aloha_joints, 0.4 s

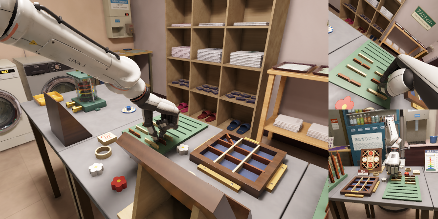R joints -15 11 110 -37 30 35, 659 137 35, 1 0 -100, 100 -9 1, 0, tips 21 54 177, 23 79 178, 9 61 106, -14 57 94, -30 56 84. Torso joints 303. Base. Camera 237 -324 416, 64 65 -40, 71 -71 -2
[-0.270, 0.195, 1.916, -0.642, 0.532, 0.615, 0.00, 0.021, 0.054, 0.177, 0.023, 0.079, 0.178, 0.009, 0.061, 0.106, -0.014, 0.057, 0.094, -0.030, 0.056, 0.084, 0.303, 0.000, 0.000, 0.000]

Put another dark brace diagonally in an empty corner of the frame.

[-0.270, 0.199, 1.919, -0.649, 0.524, 0.628, 0.00, 0.022, 0.062, 0.174, 0.024, 0.071, 0.176, 0.009, 0.061, 0.102, -0.014, 0.057, 0.091, -0.029, 0.056, 0.082, 0.303, 0.000, 0.000, 0.000]
